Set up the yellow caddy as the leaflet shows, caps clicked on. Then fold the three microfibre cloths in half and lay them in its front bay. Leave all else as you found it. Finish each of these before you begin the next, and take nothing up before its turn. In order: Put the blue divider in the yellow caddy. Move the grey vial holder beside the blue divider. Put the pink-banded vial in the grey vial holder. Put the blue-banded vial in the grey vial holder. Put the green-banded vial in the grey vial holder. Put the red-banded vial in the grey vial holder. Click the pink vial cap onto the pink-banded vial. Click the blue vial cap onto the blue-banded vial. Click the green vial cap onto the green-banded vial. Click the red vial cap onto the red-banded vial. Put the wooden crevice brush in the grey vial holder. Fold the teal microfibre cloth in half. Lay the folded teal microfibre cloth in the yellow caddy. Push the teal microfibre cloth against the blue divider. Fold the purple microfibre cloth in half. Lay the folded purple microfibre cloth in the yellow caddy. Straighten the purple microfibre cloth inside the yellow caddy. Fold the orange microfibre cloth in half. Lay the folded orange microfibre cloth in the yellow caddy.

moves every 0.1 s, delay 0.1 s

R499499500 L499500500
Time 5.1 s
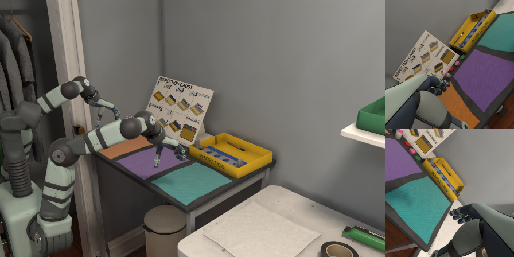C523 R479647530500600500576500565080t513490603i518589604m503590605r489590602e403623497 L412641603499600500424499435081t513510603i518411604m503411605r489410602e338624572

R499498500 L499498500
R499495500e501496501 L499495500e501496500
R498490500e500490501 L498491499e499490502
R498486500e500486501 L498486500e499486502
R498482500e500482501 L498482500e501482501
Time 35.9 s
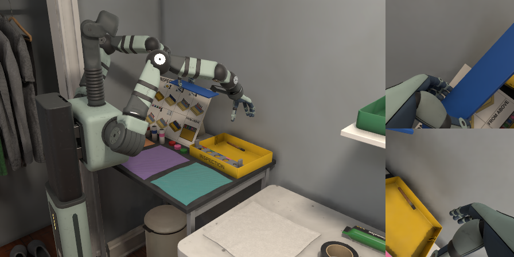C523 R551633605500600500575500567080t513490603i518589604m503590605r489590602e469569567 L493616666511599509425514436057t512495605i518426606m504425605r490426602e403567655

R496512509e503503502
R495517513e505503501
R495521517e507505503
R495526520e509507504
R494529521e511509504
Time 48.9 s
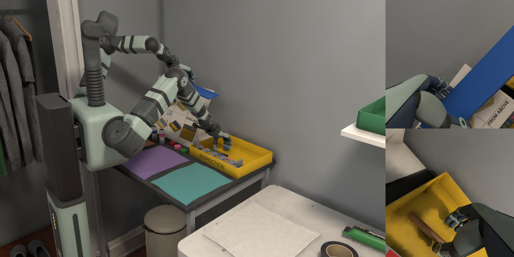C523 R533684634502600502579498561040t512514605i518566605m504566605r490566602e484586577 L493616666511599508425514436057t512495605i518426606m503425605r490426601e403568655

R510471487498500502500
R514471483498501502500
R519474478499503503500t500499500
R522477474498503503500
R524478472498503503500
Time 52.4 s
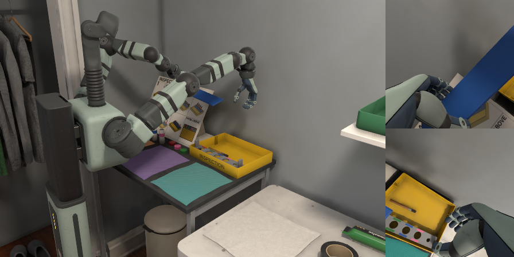C523 R550620611452585480578552533040t513513605i518566605m504566605r490566602e495589567 L499622660526595517425531442057t512495605i518426606m503425605r490426601e405569656

R492503503e499499502 L509510486505503492500
R493503504e499501502 L509511487505504492500
R493503505 L509510487505504492500
R493502505 L509510487504503492500
R493502505 L510510486504503491500
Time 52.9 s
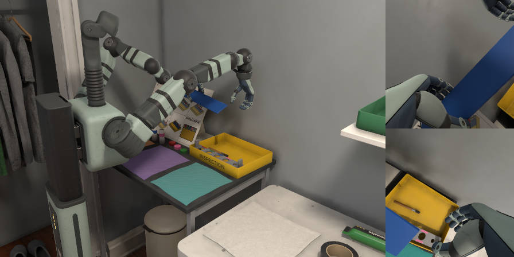C523 R547622614451585480578553533040t513513605i518566605m504566605r490566602e493586567 L505627653541588523427547450057t512495605i518426606m503425605r490426601e411570654

R494503505 L510510486505503491500
R494503505 L509510487505503492500
R494503505 L510510487505503492500
R494502505 L510510487505503492500
R494503505 L509510487505503492500
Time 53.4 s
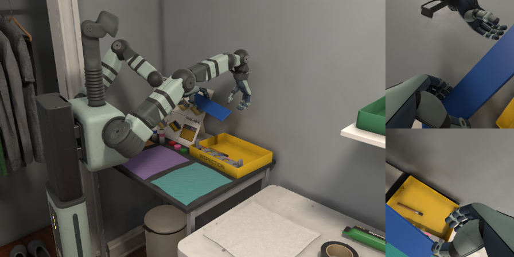C523 R545623617451585480578553533040t513513605i518566605m504566605r490566602e491586569 L512633646555578528433562459057t512495605i518426606m503425605r490426601e421572648

R493503505 L509510487505503492500
R493502505 L509510487505503491500
R494502505 L509510487505503491500
R494502505 L509510487505503492500
R493503505 L509510487505503492500
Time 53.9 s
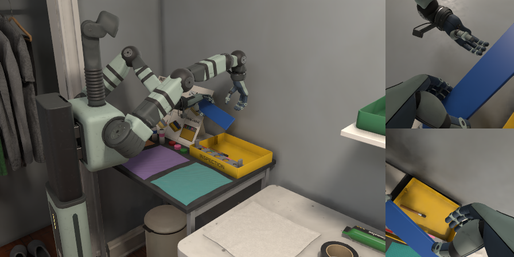C523 R542625620451585480578553533040t513513605i518566605m504566605r490566602e490586570 L518638639568566531442575470057t512495605i518426606m503425605r490427601e434579640

R494502504 L508509488504503492500t503479498m501506499r499502500
R494501504 L507508489504502493500
R495501503 L505506492503502495500
R496501502 L502504495502501497500
L500501497t502478498m500506499r500502501
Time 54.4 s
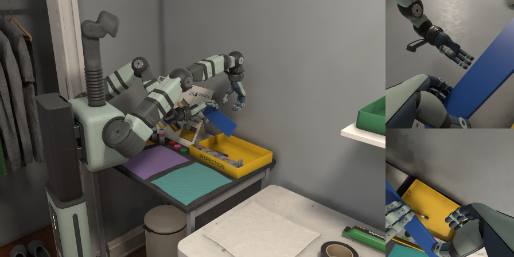C523 R540626623451585480578553533040t513513605i518566605m504566605r490566602e489586572 L524643634577554533450584479057t512495605i518426606m504425605r490428601e444588634

L498500498500500499500
hold
hold
hold
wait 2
R497500499 L497499500
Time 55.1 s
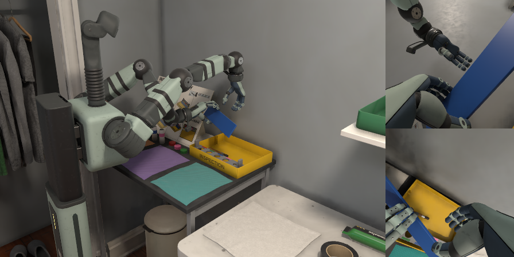C523 R540626623451585480578553533040t513513605i518566605m504566605r490566602e489586572 L524644633578553533451585479057t512495605i518426606m504425604r490429602e445590633

hold
hold
hold
R497501499t500502500i500499500m500499500r500499500
R496503499499501500500t500507499i500496500m500498499r500497500
R494506499499503500500t500503500i500497500m500497500
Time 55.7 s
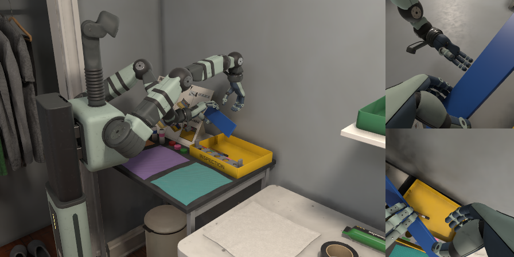C523 R539627623451585480578553532039t513514605i518566605m504566605r490566602e488585571 L524644633578553533451585479057t512495605i518426606m504425604r490429602e445590633

R493508500499503500500t500507499i500496500m500497500r500496500
R492510500499503501500t501517496i499490498m500494499r500497500
R491511499499503501500t500501500i500498500m500498500r500497500
R492511499500502500500t500499500i500499500r500498500
R492511498t500501500i500498500m500498500r500497500
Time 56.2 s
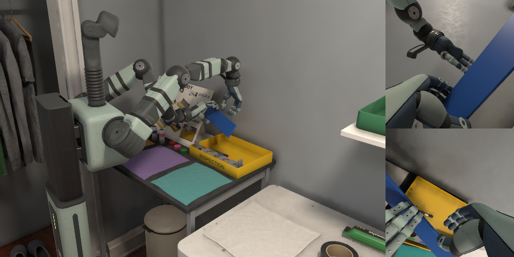C523 R536632623448584482579555527022t513525603i518558605m504560605r490561602e486583571 L524644633578553533451585479057t512495605i518426606m504425604r490429602e445590633

R491511497t500498501i500500501m500499500r500498500
R491510497t500497501r500498500
R492510497t500503500i500498500m500498500
R493508497t500499501i500498500m500499501r500499500
R494506498m499500500r500499500
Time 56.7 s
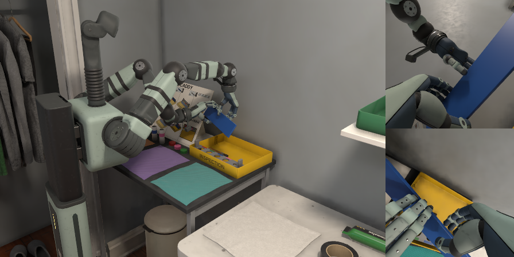C523 R533638622448584482579555527022t513523604i518557605m504559605r490558602e484579570 L524644633578553533451585479057t512495605i518426606m504425604r490429602e445590633

R495504498t500504499i500496499m500499499
Rt500499500i500500499m500498500
Rt500499500i500501500
hold
Lt501478498m499506500r501502500
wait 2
Rt500503500i500497500m500496500r500496500
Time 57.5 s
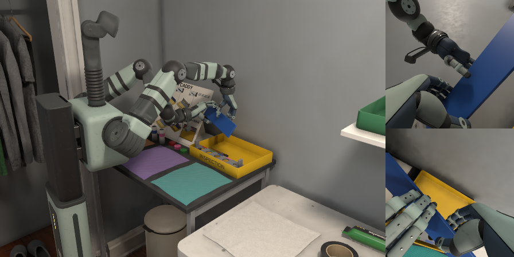C523 R531640622448584482579555527022t513522604i518557605m504557605r490557602e483578569 L524644633578553533451585479057t512495605i518426606m504425605r490429602e445590633

R499500500t500504499i500498499m500499499
Rt501514496i500493498m500496498
Rt500502500i500498500m500499500
Rt500505499i500497500m500498500
Rt501512496i500493498m500495499
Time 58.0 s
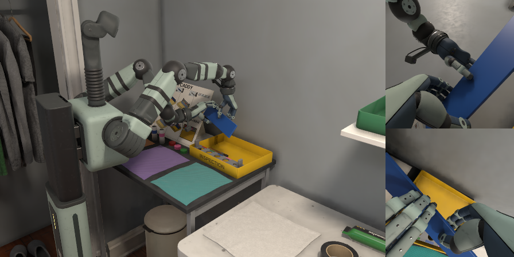C523 R532640622448584482579555527010t513530603i518552604m504553605r490553602e483578569 L524644633578553533451585479057t512495605i518426606m503425605r490429602e445590633

Rt502520492i499488496m500493498
Rt499493502i500503501m500501501
Rt500496502i500502501m500501501r500496500
Rt501508497i500495498m500498499r500495500
Rt503523489i500487495m500493497r500497500
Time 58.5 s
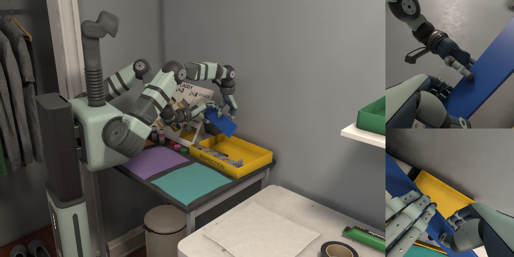C523 R532640622448584482579555527008t513531603i517551605m504551605r490552602e483578569 L524644633578553533451585479057t512495605i518426606m503425605r490429602e445590633

Rt503523489i500487495m500492497r500496500
Rt502519491m500494498r500494498
Ri499489496
Rt503521489i498488495m500494497r501493497
Rt503523488i498487495m500493498r501494498
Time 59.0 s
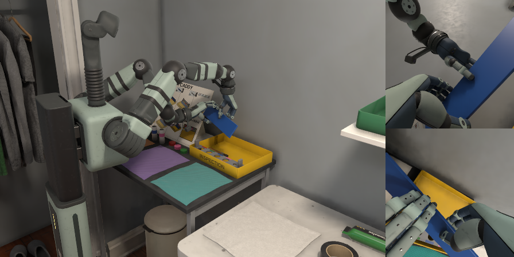C523 R532640622448584482579555527001t513534603i518547604m503548604r489549602e483578569 L524644633578553533451585479057t512495605i518426606m503425605r490429602e445590633

Rt503524488r501495498
Rm501493497
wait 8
Lt501489500i499507500m500503500r500501500
Lt501500500i500500501m500501500r499500500
Lt500501500i500499500m500499500r500499500
hold
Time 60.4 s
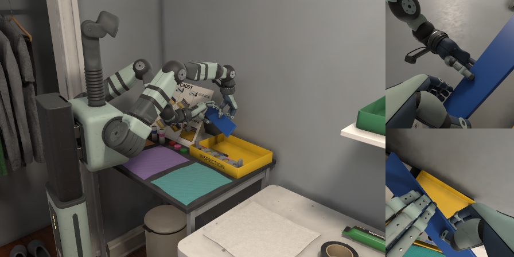C523 R532640622448584482579555527000t514535603i517548605m504548604r490547602e483578569 L524644633578553533451585479056t513495605i518427606m503426605r490429602e445590633

Rt502522488i500483492r500498499 Lt500505500i500495499m500494500r500494500
Lt500508499i500492499m500492500r500489500
Lt500510499i500490499m500490500r500487500
Li500493500
Rt500521488r500499500 Lr499495500
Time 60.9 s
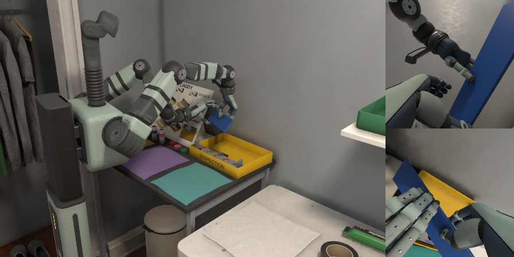C523 R532640622448584482579555527000t515536603i518549605m504548604r490546601e483578569 L524643633578553533451585479075t512504604i518417605m503416605r490417602e445590633

Lm500499500
hold
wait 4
Rt499521489i499482491
hold
hold
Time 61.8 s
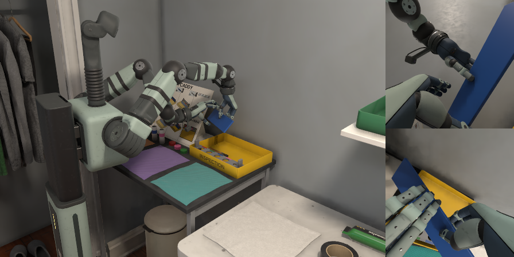C523 R532640622448584482579555527000t515536602i518549605m504548604r490546602e483578569 L524644633578553533451585479080t512507604i518415606m503414605r489414602e445590633

Le500505513
L498500499e500514529
L498501500500500500500e498520537
Le496521536
Le494519531
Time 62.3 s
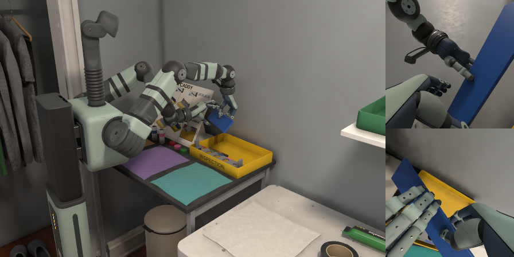C523 R532640622448584482579555527000t514536602i517549605m504548604r490546602e483578569 L524644633578553533451585479080t512507604i518415606m503414605r489414602e445596643

Le492521536
Le488526545
Le486529550
Rt498521489r500499500 L498500500500500500500e484530553
Le477534564
